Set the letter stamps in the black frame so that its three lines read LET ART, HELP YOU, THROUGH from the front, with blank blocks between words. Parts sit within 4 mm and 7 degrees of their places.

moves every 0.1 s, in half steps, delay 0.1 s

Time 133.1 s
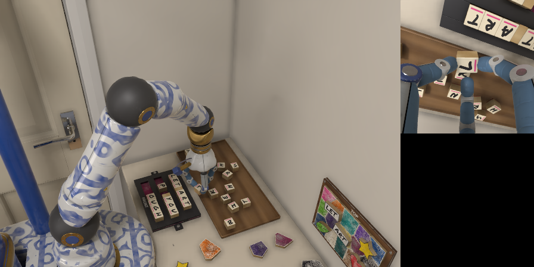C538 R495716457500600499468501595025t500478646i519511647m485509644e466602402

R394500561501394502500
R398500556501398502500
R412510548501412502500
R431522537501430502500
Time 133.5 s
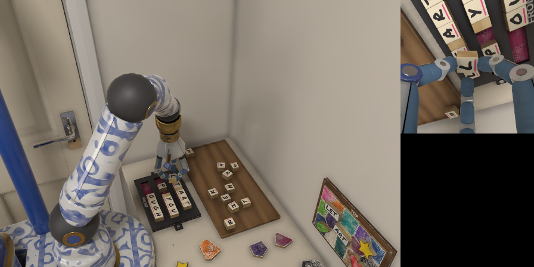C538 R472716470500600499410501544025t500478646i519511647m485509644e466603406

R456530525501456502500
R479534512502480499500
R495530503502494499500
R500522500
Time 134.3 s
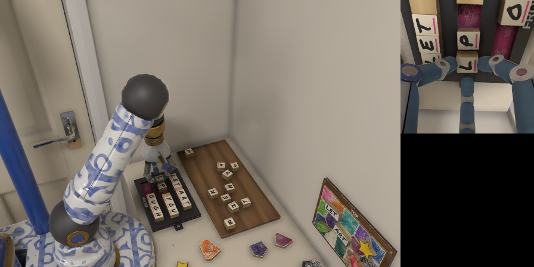C538 R462725475500600500400500508025t500478646i519511647m485509644e471609415

R501502497498504501500
R501506497499508503500
R501510497
R501512497500504500500
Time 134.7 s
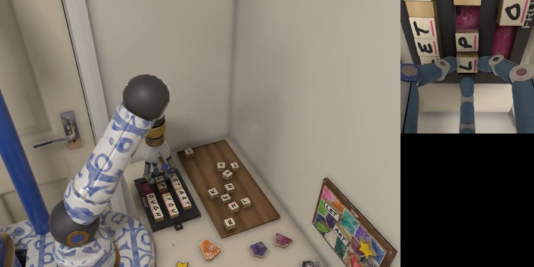C538 R462726475499600499401499512025t500478646i519511647m485509644e471609415

R501510497
R502506495
R506502489
R507500486
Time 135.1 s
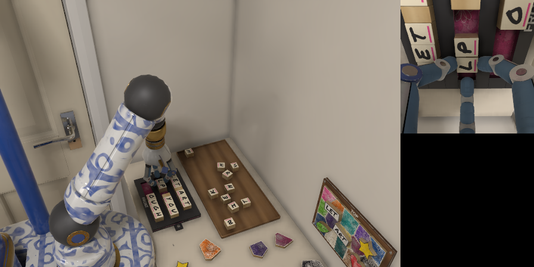C538 R462728474499600499401499513025t500478646i519511647m485509644e472610416

R506500484
R507500481
R508500483
R507500486t500503499i497496498
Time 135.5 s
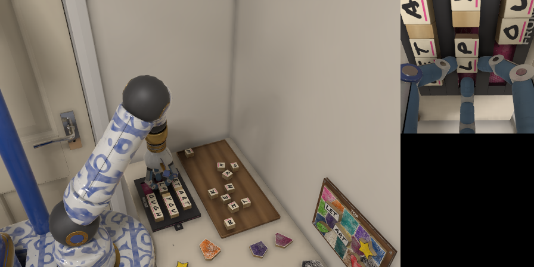C538 R464728471499600499401499513025t500478646i519511647m485509644e471609414

R506500489t500501500i499499500
R504500489t500499500i501500500
Rt500499500i501501500m499501500
Rt500498500i502501500m498501500
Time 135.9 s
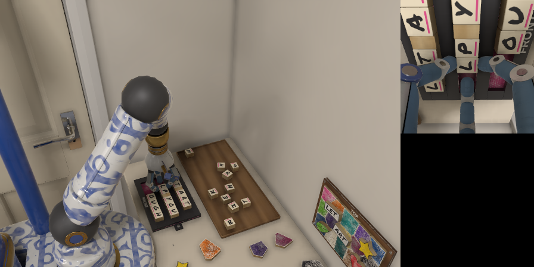C538 R465728468499600499401499513026t500477647i519512647m485509644e471608412

Rt500498500i502501500m497502500
hold
Ri502500500m497502501
R498492501m497502502
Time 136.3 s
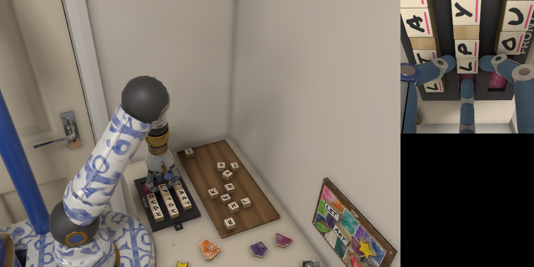C538 R465728468499600499401499513031t500475647i521513647m482510644e471608412

R497484499m496502502
R501474497500502500500
R509470496501508502500t500498500i501501500m497502501
R530470493505530506500
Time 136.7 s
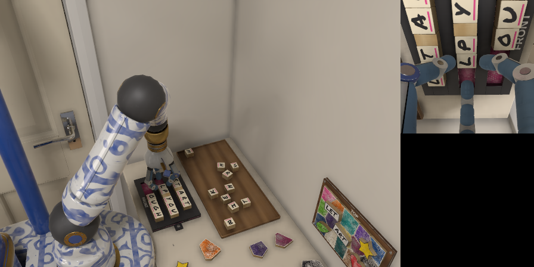C538 R465724468499600499401499514034t500475647i522513647m479512646e470606410

R554476488509554509500m498501500
R579486481511580515500
R597494477513600523500
R607500474511608528500
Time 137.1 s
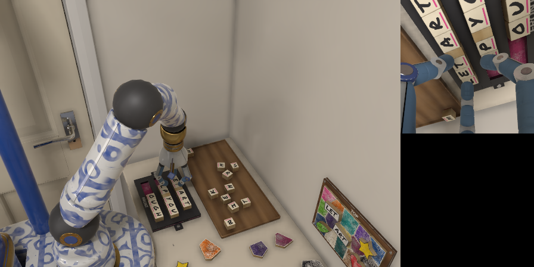C538 R478720465492599508419489557038t500473647i523514647m477513647e470604401

R609502473508608532500e545526450
R607506474505608535500
R606510472503606539500
R595512476501592539500
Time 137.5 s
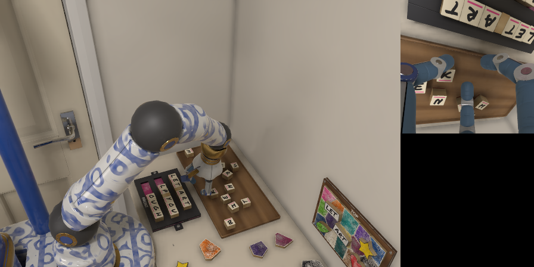C538 R501721461481595525491473596038t500473647i523514647m477513647e479610391

R579512481498576534500
R553510486498552523500
R528508494500528513500
R510504498
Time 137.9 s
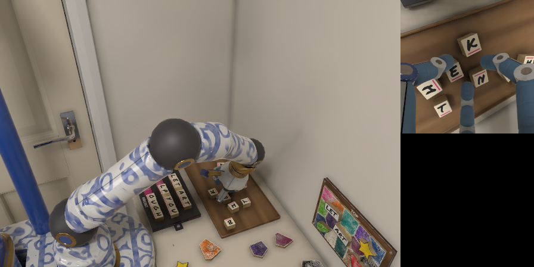C538 R515723458474590535543479588038t500473647i523514647m477513647e487617387

R502500499500502500500
hold
R500500500
R500502500
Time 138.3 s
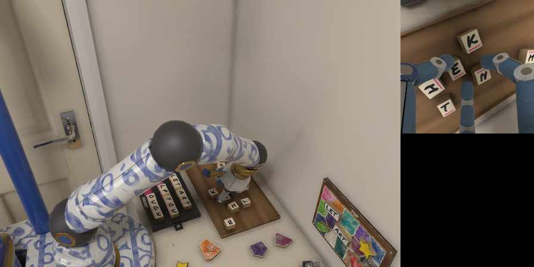C538 R516723457474590535546479586038t500473647i523514647m477513647e488618387

R498506501
R497510499
R498516501
R498518501t500503500i497498500m502499500
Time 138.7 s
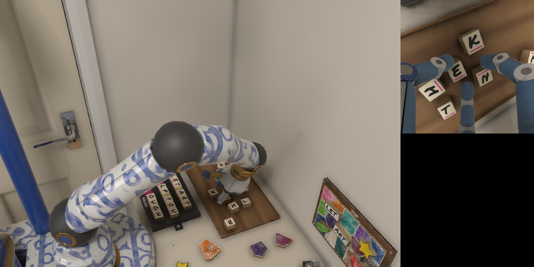C538 R516725457474590535546479586038t500473647i523514647m477513647e489619387

R500514500t500505500i495497500m504498500
R499508498t500505500
Rt500501499i498498499m501499499
Rt500504498i495496497m505497498
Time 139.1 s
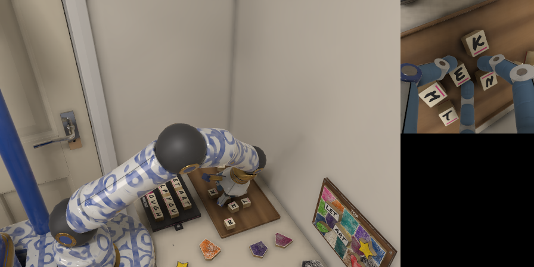C538 R515727457474590535546479586030t500477647i519511647m480512647e490620387

Ri495497497
Rt500504499
Rm503496498
Rm503496499
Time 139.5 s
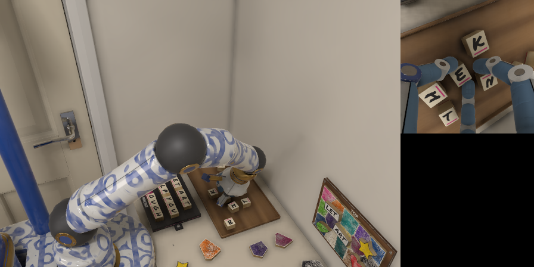C538 R515727457474590535546479586024t500478646i514508644m482513646e490620387

R500498500m503495499
R500490500
R500480500
R498466501502496499500
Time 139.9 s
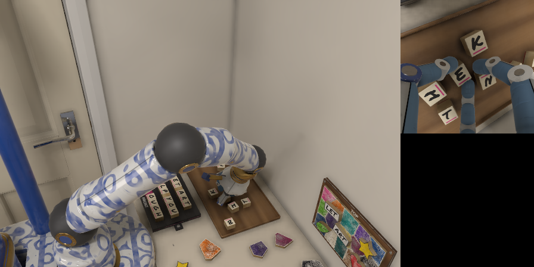C538 R515725457474590535546479586024t500478646i514508644m481512646e489619387

R495458503500490496500
R483460506500472485500
R467468511497450475500
R452480516496426467500
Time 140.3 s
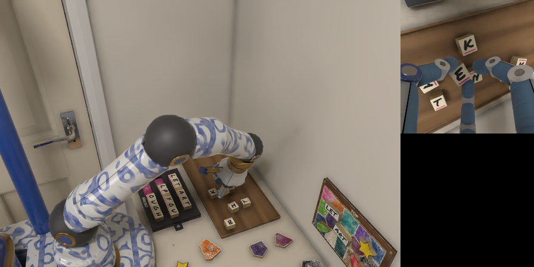C538 R513718458477592532530476592024t500478646i514508644m481512646e485615387

R440490519493408461500
R433496522489396463500
R431498521487392467500
R432500521483392473500
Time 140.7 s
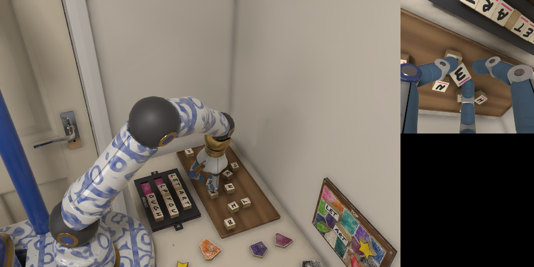C538 R500717462487598513457483589024t500478646i514508644m481512646e478609394

R434498520478392477500t500504499m502494498
R433498522475390485500e497506546
R433500522473390490500e505514548
R432502521470390496500e508522556
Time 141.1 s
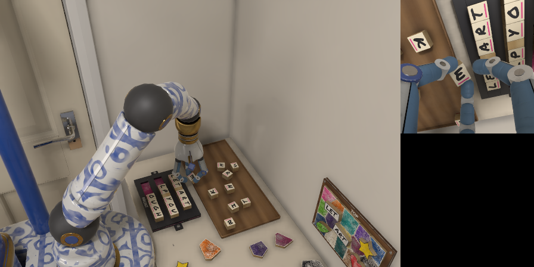C538 R486716465500600492404502528024t500478646i514508644m481511646e474608403

R432500521467392500500e510528564
R434502520463394506500
R434504520461398511500
R444510517465414514500
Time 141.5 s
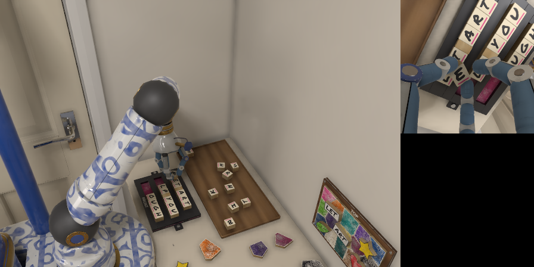C538 R472717469514595472414497449024t500478646i514508644m480511646e476613416

R455518512471434514500
R472526506480460509500
R488530503489480505500
R496524500
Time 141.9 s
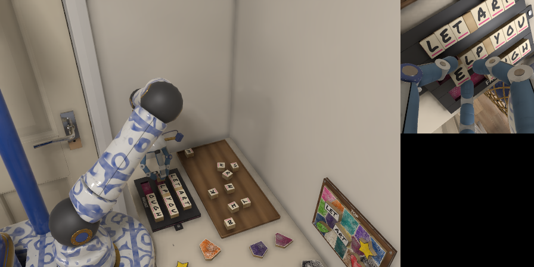C538 R464721471520590461443479420024t500478646i514508644m480511646e477622429

R500518500
hold
R500502500
hold
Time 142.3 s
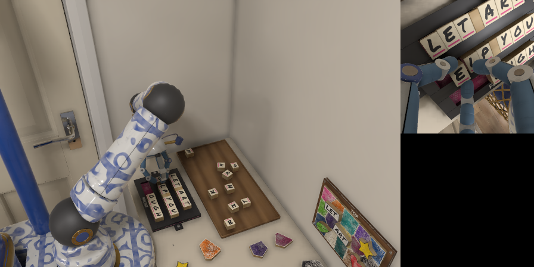C538 R464724471520590461445478420024t500478646i514508644m480511646e478624432

hold
R501502497502496499500
R502504495502492499500
R500508496
R501512497500498500500
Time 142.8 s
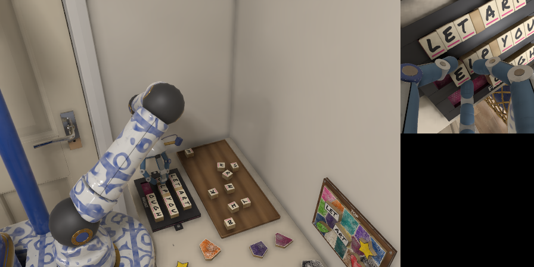C538 R465725470522590463447479418024t500478646i514508644m480511646e478624431

R501510497m504496498
R501506497t500503499m503497498
R501504497t500501500m501499500
Rt500499500i501500500m499500500
